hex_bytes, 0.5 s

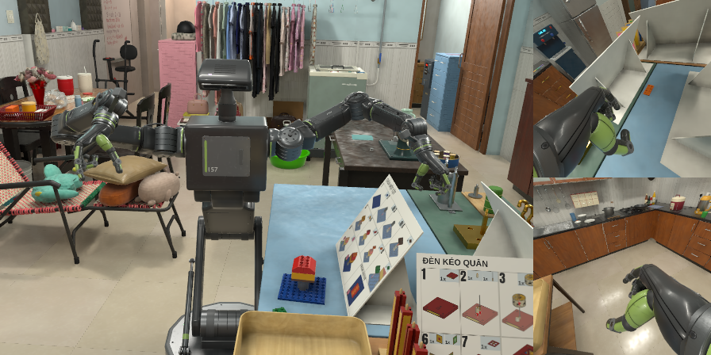R -404 386 1104, 43 76 -49, -75 0 -66, 54, tips 15 0 124, 14 94 125, 7 43 74, -10 40 66, -21 39 60. L 523 526 1372, -18 96 -20, -74 1 67, 26, tips 16 -19 106, 16 -75 107, 6 -44 75, -10 -41 66, -21 -39 60. Base. Camera 739, 1 33 94, 100 -3 0

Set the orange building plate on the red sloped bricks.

80880380C80080080071280080080080080080080080080080080080080080080095C434B178D18D755DBC1800800800800800800800800800800800800800800800800800800
